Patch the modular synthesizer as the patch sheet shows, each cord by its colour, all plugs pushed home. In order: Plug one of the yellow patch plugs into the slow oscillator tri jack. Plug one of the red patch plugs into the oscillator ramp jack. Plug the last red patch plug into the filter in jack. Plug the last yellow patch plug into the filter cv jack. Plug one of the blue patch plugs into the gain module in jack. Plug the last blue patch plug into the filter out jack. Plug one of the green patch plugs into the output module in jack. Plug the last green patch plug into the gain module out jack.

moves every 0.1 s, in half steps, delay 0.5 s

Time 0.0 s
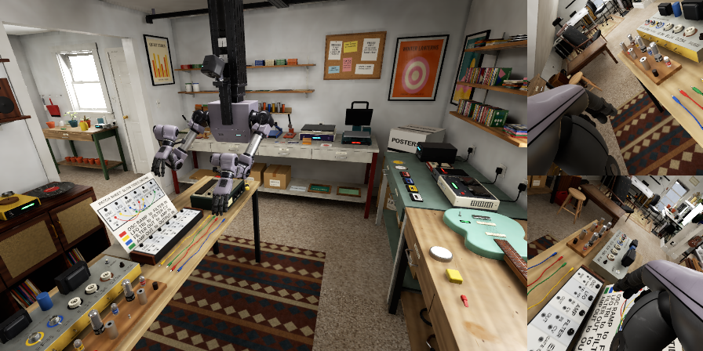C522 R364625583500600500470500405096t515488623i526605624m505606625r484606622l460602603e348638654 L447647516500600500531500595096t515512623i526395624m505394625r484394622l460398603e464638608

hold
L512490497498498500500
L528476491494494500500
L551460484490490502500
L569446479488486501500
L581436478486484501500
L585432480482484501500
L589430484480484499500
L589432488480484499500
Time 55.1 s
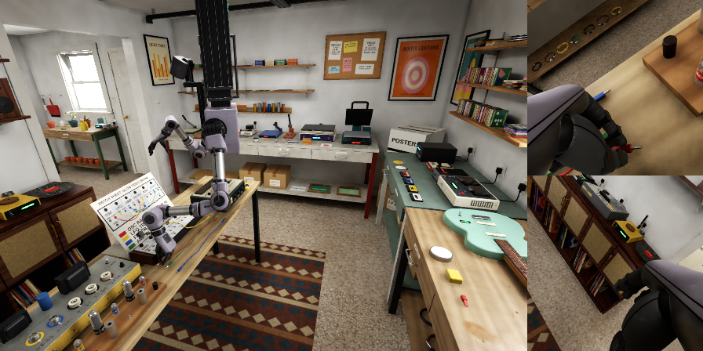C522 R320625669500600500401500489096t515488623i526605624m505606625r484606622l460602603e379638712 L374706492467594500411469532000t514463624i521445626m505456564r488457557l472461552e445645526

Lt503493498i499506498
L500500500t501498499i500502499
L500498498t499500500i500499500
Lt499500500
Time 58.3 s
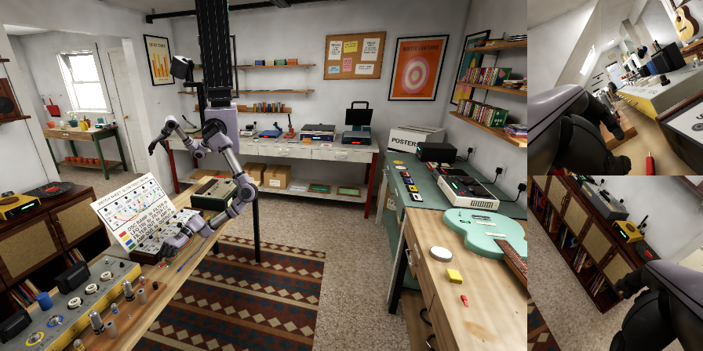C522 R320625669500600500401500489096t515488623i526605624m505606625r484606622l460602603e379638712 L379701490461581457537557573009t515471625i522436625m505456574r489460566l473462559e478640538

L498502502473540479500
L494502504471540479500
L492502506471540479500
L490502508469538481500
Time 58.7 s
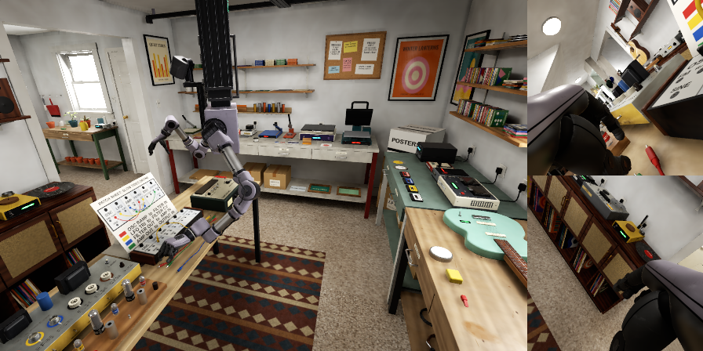C522 R320625669500600500401500489096t515488623i526605624m505606625r484606622l460602603e379638712 L379701490460578453566561544009t515471625i522436625m505456574r489460566l473462559e480633528

L488502505467538482500
L486502507467536482500
L486502505467534484500
L488500505474526489500
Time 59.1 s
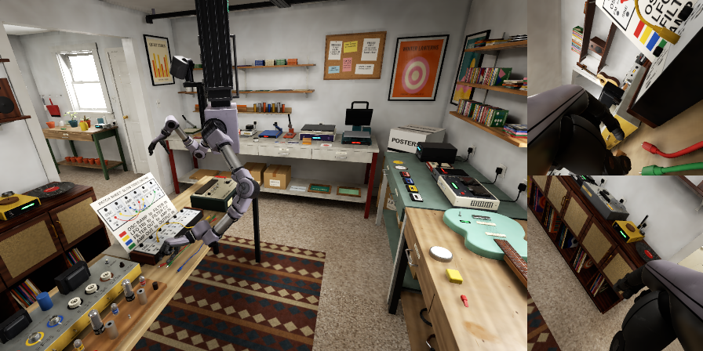C522 R320625669500600500401500489096t515488623i526605624m505606625r484606622l460602603e379638712 L378702491457574448584554508009t515471625i522436625m505456574r489460566l473462559e480626519

L492500504482518491500
L496500502490510496500
L498500500
hold
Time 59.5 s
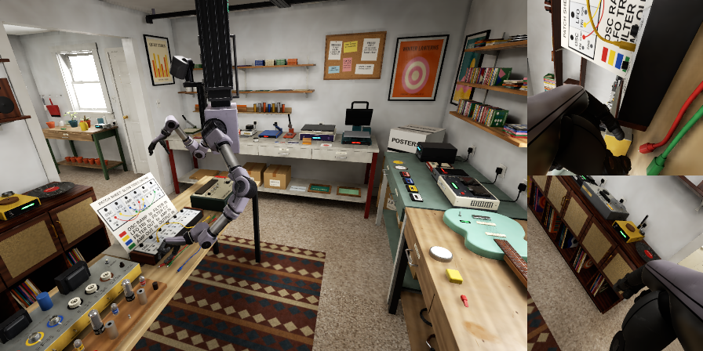C522 R320625669500600500401500489096t515488623i526605624m505606625r484606622l460602603e379638712 L375702492451566442587539471009t515471625i522436625m505456574r489460566l473462559e477622512

hold
L500518500502504500500
L502536502502508500500
L500538502502506500500
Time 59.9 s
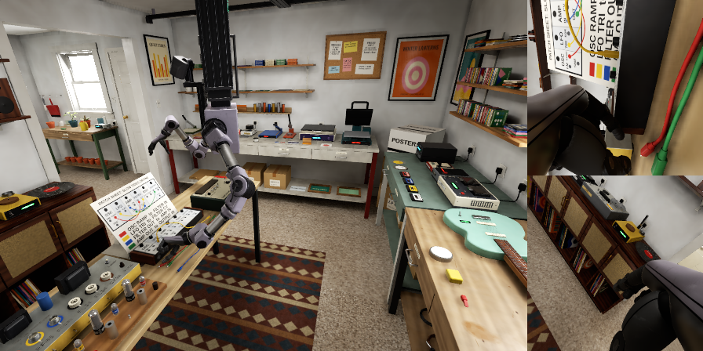C522 R320625669500600500401500489096t515488623i526605624m505606625r484606622l460602603e379638712 L374702493448561441585531457009t515471625i522436625m505456574r489460566l473462559e475620510

L500530500
L500518500500502498500
hold
Lt503504500
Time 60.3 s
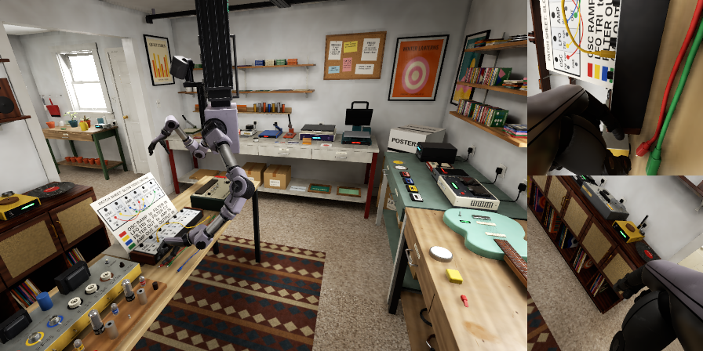C522 R320625669500600500401500489096t515488623i526605624m505606625r484606622l460602603e379638712 L374704493446561442584531455009t515471625i522436625m505456574r489460566l473462559e474621510

Lt504505500
Lt504500501
Lt503498501i500504500
hold
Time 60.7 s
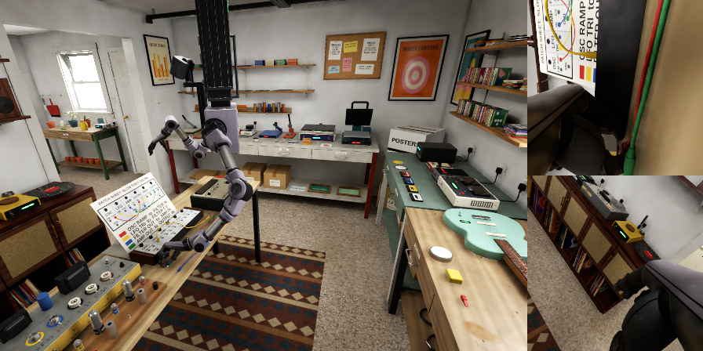C522 R320625669500600500401500489096t515488623i526605624m505606625r484606622l460602603e379638712 L373709493445562444583531453006t512467624i522436625m505456574r489460566l473462559e472625512

Lt503497500i500504500
Lt503497500i500504500
Li500504500
Lt502498501i499504500
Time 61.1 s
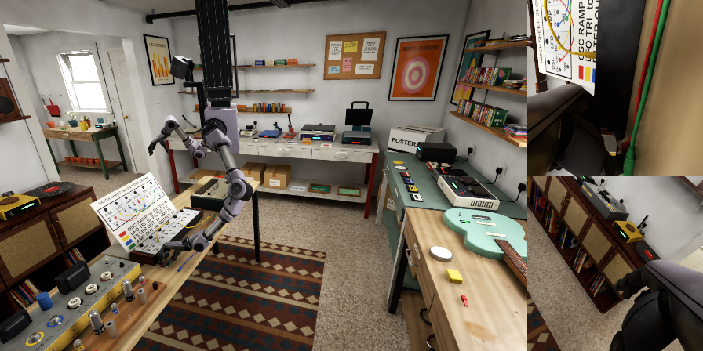C522 R320625669500600500401500489096t515488623i526605624m505606625r484606622l460602603e379638712 L373709493445562444583530453005t512467624i522436625m505456574r489460566l473462559e472625512

Lt503500500i500502499
Lt503496499i500506498m500500498r500500498l500500498
Lt503495498i500506497m500500497r500500497
Lt503494499i500507498m500500497l500500497
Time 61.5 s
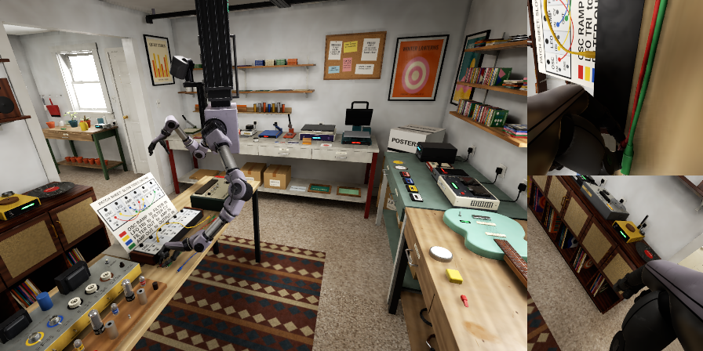C522 R320625669500600500401500489096t515488623i526605624m505606625r484606622l460602603e379638712 L374710493445562444583530453000t513463624i521441626m505456574r489460566l473462559e472625512

Lm500500497r500500497
Lm500500497r500500497l500500498
Lm500500497l500500498
Lm500500497r500499497l500500498
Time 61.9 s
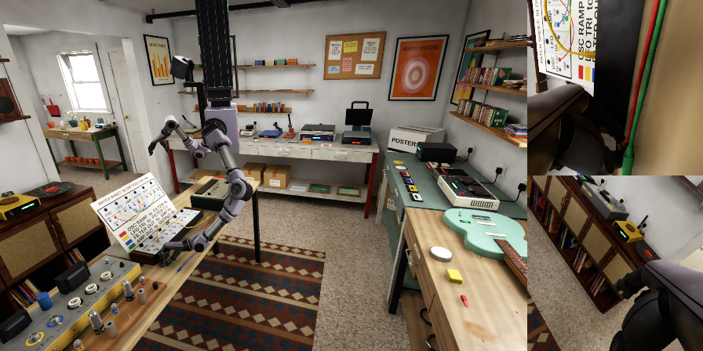C522 R320625669500600500401500489096t515488623i526605624m505606625r484606622l460602603e379638712 L374710493445562444583531453000t513462624i521443625m505456573r489460565l473462558e472625512

L502500502500498500500
L506482504502494504500t502495498m500500497r500499498l500499498
L510462510506490510500
L509454520511480521500t502497499i500504499
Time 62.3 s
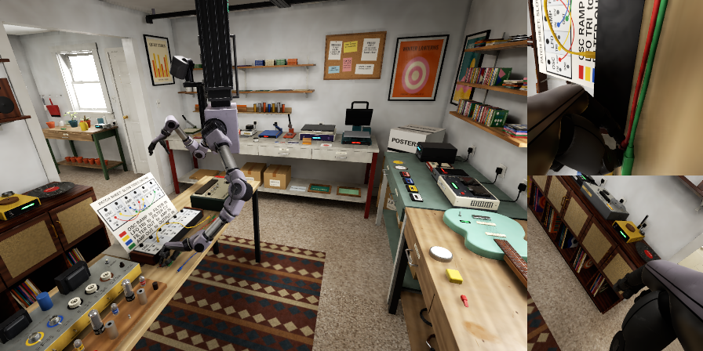C522 R320625669500600500401500489096t515488623i526605624m505606625r484606622l460602603e379638712 L374710493445562444583531453000t513461624i521443625m505456569r489460561l473462556e472625512

L505456530517468531500t502496499l500499500
L492456538519460533500t502495498i500505498m500500501
L478458535517460531500t501493498i500507497
L471478529511468523500m500499500
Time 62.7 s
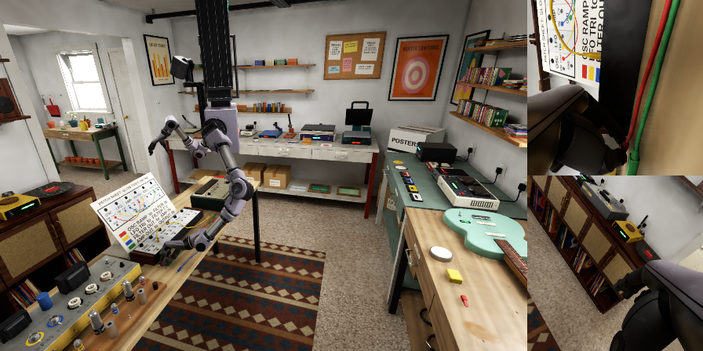C522 R320625669500600500401500489096t515488623i526605624m505606625r484606622l460602603e379638712 L374707494445561443583533456000t513462624i521443625m505456566r488458558l473462553e473625512

L473500519505480512500r500499500l500500499
L484504509504490506500t502494499i500505499
Lt502496499i500503499m500500501r500500501l500500501
L500500500m500501502
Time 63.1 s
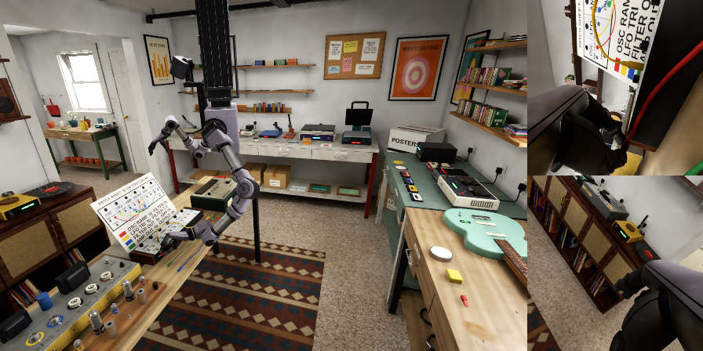C522 R320625669500600500401500489096t515488623i526605624m505606625r484606622l460602603e379638712 L374697500448558437582555482000t514462624i521443625m505456565r488458558l472461553e479628520

Lt501497499i500504499r500501502
hold
L498508502500500502500
L494514504
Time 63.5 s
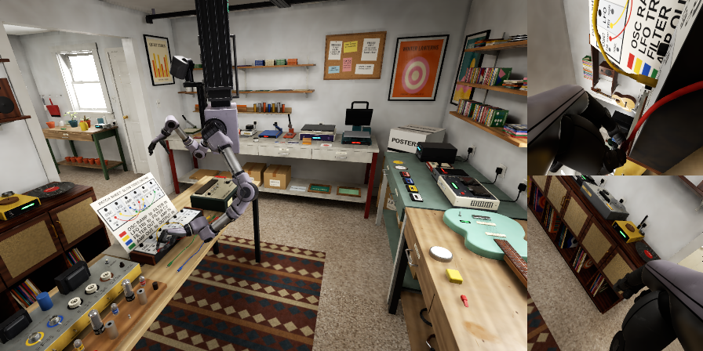C522 R320625669500600500401500489096t515488623i526605624m505606625r484606622l460602603e379638712 L370696503451556433578562495000t513462624i521443626m505455565r488458558l472461552e478637532

L494514504
L496510500m500500501r500500501l500501501
hold
Lt502498500i500503499m500500502l500501501
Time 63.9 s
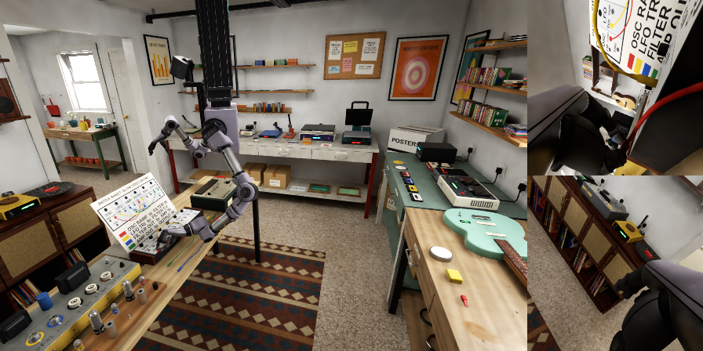C522 R320625669500600500401500489096t515488623i526605624m505606625r484606622l460602603e379638712 L370696503451556433578562495000t513462624i521443626m505456567r488459560l472461554e478637532

Ll500500501
Lr500501501
L500500500t503496499i500505499m500500501l500500501
L504486500504498500500t503490496i499510496m500500499
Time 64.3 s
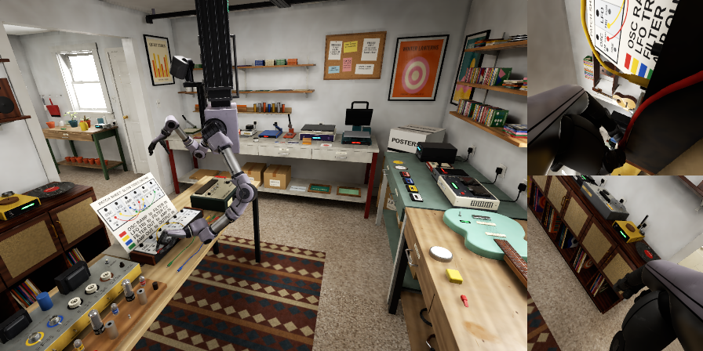C522 R320625669500600500401500489096t515488623i526605624m505606625r484606622l460602603e379638712 L369698504451556433578563495000t512462624i521443626m505456568r488459560l473461554e477639533

L508472498514494503500t504483493i499517492m500500498r500499498l500500499
L504468500528486505500t503485495i499514494m500500497l500500498
L496472504540480508500t503491497i500509497m500500497r500499497
L492476506546476508500t504489496i499511496m500500497r500499497l500499498
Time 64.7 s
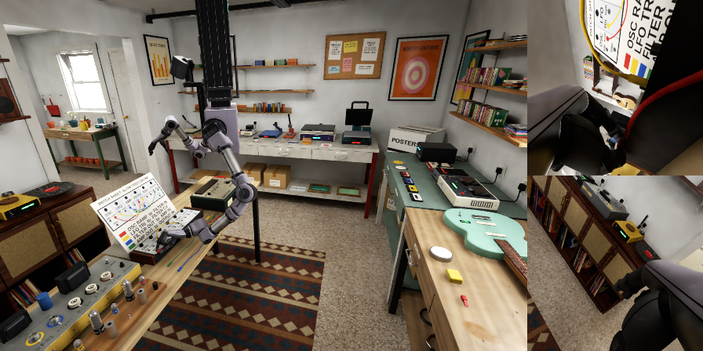C522 R320625669500600500401500489096t515488623i526605624m505606625r484606622l460602603e379638712 L368698504451556433578563495000t512462624i521443626m505456569r489459561l473462555e476639533

L492478506548476508500t504491497i499509497m500500497l500499498
L492480506548476510500t504489496i499512495m500499498r500499498l500499498
L494482504546476510500t504486495i499514494m500499498l500499498
L494484504546476508500t504489496i499512495r500499499
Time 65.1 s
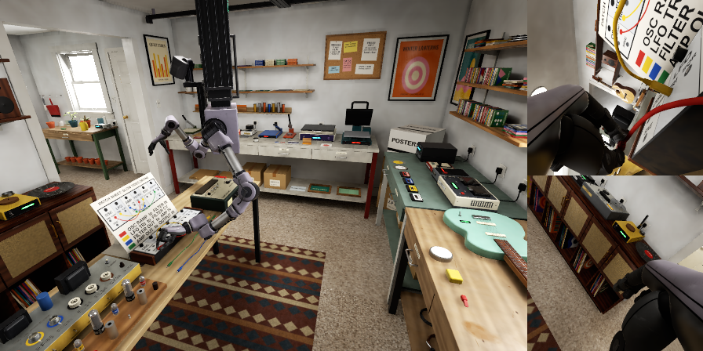C522 R320625669500600500401500489096t515488623i526605624m505606625r484606622l460602603e379638712 L369693504454565439576564511000t511461623i521444625m505456567r488459560l473462554e479637533

L494488504548476508500t504490497i499510496
L494490504548476508500t505487496i499512495
L494490502546476508500t505485495i499514494
L494494504546476508500t505483494i499516493
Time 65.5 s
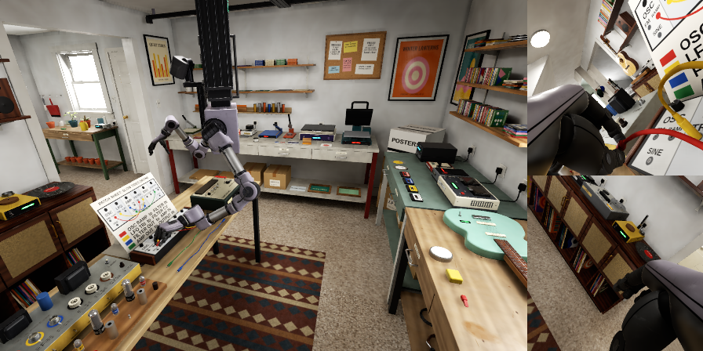C522 R320625669500600500401500489096t515488623i526605624m505606625r484606622l460602603e379638712 L368689506458581459566558547000t512461623i521444625m505456564r488457557l472461552e481638537

L494496504548478508500t505481492i498518491
L494498504548478508500t505483494i498516493
L496500504548476508500t506486495i499514494
L496502504548476508500t507488496i499511495
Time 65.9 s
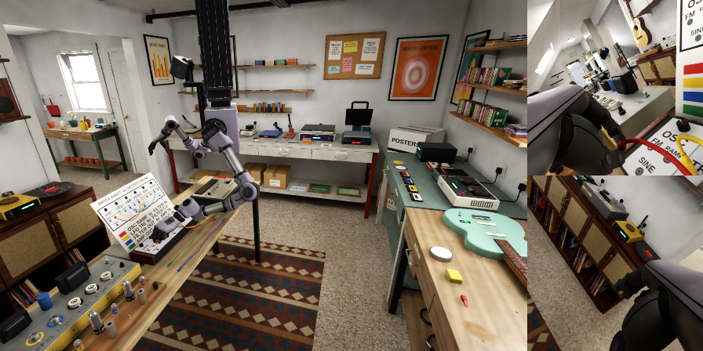C522 R320625669500600500401500489096t515488623i526605624m505606625r484606622l460602603e379638712 L366687508458589483552539576000t512461623i521444625m505455563r488457556l472460551e480639539

L494504504548478508500t506490497i499509497
L488510505540482506500t506488496i499512495
L482516509528486503500t506485495i499515494
L473518513516492503500t504491497i499510496
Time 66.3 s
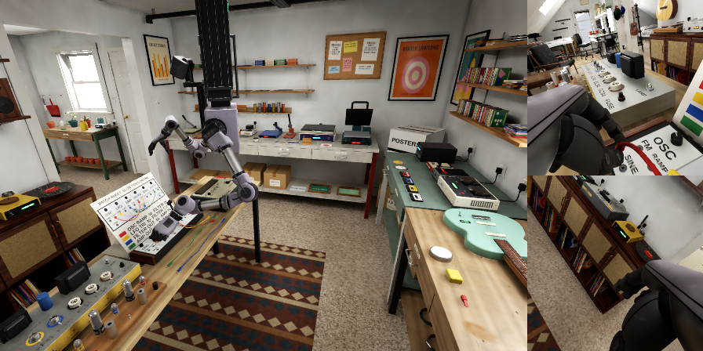C522 R320625669500600500401500489096t515488623i526605624m505606625r484606622l460602603e379638712 L365686509452588508536511593000t510460623i521445625m505455563r488457556l472460551e478638535

L471518515
L482512509t505491497
hold
hold
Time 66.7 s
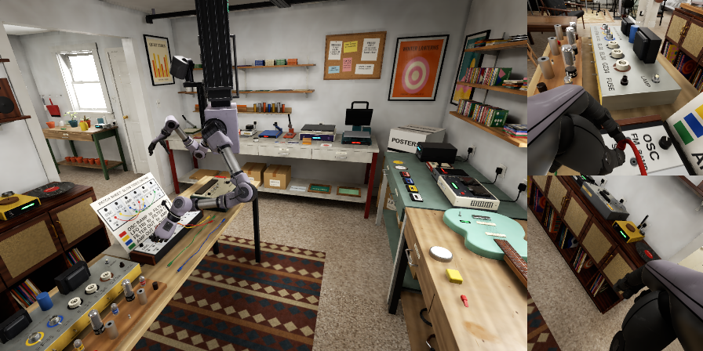C522 R320625669500600500401500489096t515488623i526605624m505606625r484606622l460602603e379638712 L362688511445579527521482596000t512461623i521444625m505455563r488457556l472460551e476635527

hold
hold
hold
hold
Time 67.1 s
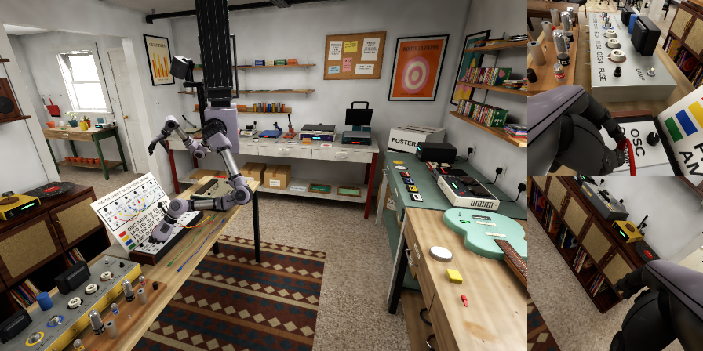C522 R320625669500600500401500489096t515488623i526605624m505606625r484606622l460602603e379638712 L358691514444577530519477596000t512461624i521444625m505455563r488457556l472460551e471642534

hold
hold
hold
L498504502494498494500
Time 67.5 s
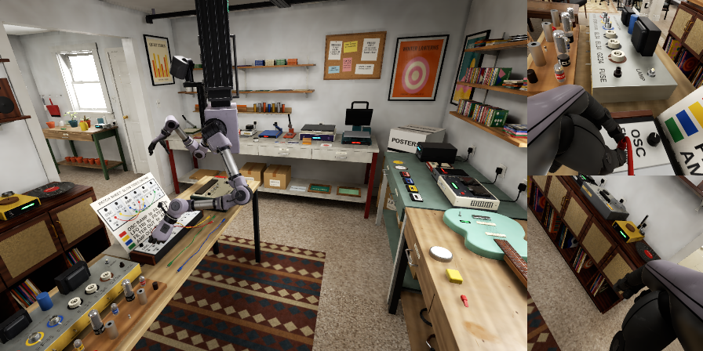C522 R320625669500600500401500489096t515488623i526605624m505606625r484606622l460602603e379638712 L358691514444577529519477596000t513461624i521444625m505455563r488457556l472460551e471642534

L498508504490498490500
L498510506494500494500
L500510500
L502508498
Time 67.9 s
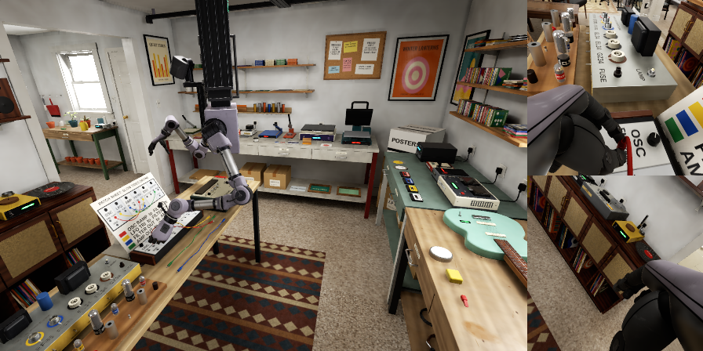C522 R320625669500600500401500489096t515488623i526605624m505606625r484606622l460602603e379638712 L358691514444577529519478596000t513461624i521444625m505455563r488457556l472460551e471642534

L500508500
hold
Lt502488496
Lt503486495i499512495
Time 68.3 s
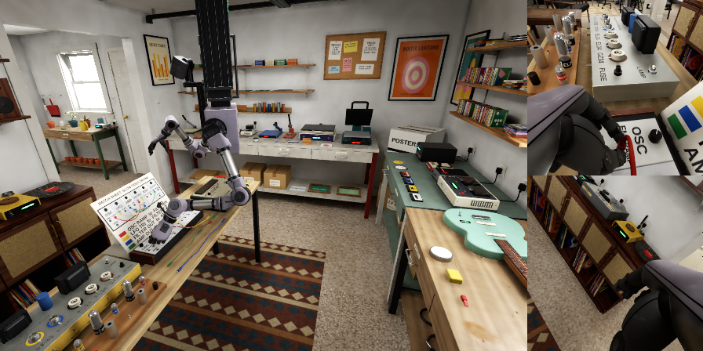C522 R320625669500600500401500489096t515488623i526605624m505606625r484606622l460602603e379638712 L358693514447581526518481597000t513461624i521444625m505455563r488457556l472460551e469645538

Lt503484494i499514494
Lt504481493i498517493
L502506500t505479491i499519491
Lt505478491i498520491
